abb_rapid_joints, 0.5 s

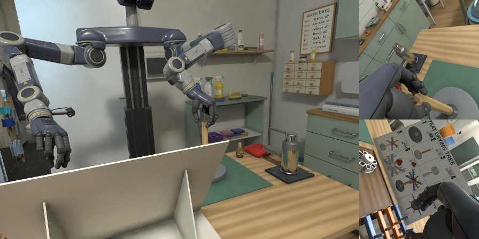R joints 68 95 -128 91 29 1 45, 545 -334 165, 34 -9 -94, 78 59 22, 46, tips 15 17 124, 24 77 125, 6 77 125, -10 40 66, -21 39 60. L joints 22 98 -114 95 66 -88 130, 508 155 205, 0 0 -100, -60 -80 0, 14, tips 18 -31 124, 24 -58 125, 6 -61 124, -10 -43 56, -22 -42 51. Torso joints 711. Base. Camera 1178 -178 402, -92 32 -23, 34 94 -5
T_ROB_R: MoveAbsJ [68.0,94.7,-128.1,91.2,29.3,0.9,45.1], vmax, fine, tool0;
T_ROB_R: g_MoveTo 45.7;
T_ROB_R: Set_thumb [14.9,16.5,124.3];
T_ROB_R: Set_index [23.6,77.2,125.2];
T_ROB_R: Set_middle [6.0,77.2,125.2];
T_ROB_R: Set_ring [-9.9,40.4,66.2];
T_ROB_R: Set_little [-21.4,39.2,59.5];
T_ROB_L: MoveAbsJ [22.1,97.8,-113.6,94.7,65.8,-88.2,130.1], vmax, fine, tool0;
T_ROB_L: g_MoveTo 14.3;
T_ROB_L: Set_thumb [18.4,-30.5,124.1];
T_ROB_L: Set_index [23.9,-58.1,125.3];
T_ROB_L: Set_middle [6.0,-61.5,124.3];
T_ROB_L: Set_ring [-10.1,-43.0,55.5];
T_ROB_L: Set_little [-21.9,-41.8,50.8];
Set_torso [711.2];
Set_base [0.0,0.0,0.0];

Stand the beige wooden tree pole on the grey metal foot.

T_ROB_R: MoveAbsJ [67.8,95.0,-128.2,91.2,29.5,0.9,45.2], vmax, fine, tool0;
T_ROB_R: g_MoveTo 45.8;
T_ROB_R: Set_thumb [15.1,16.4,124.3];
T_ROB_R: Set_index [23.6,77.3,125.2];
T_ROB_R: Set_middle [6.0,77.3,125.2];
T_ROB_R: Set_ring [-10.0,40.4,66.3];
T_ROB_R: Set_little [-21.1,39.3,59.6];
T_ROB_L: MoveAbsJ [41.8,103.0,-117.9,107.4,52.0,-46.6,83.6], vmax, fine, tool0;
T_ROB_L: g_MoveTo 0.3;
T_ROB_L: Set_thumb [14.4,-44.5,119.1];
T_ROB_L: Set_index [23.5,-56.2,124.8];
T_ROB_L: Set_middle [5.6,-49.7,119.3];
T_ROB_L: Set_ring [-10.4,-42.5,55.7];
T_ROB_L: Set_little [-21.5,-41.7,50.8];
Set_torso [709.8];
Set_base [0.0,0.1,0.0];
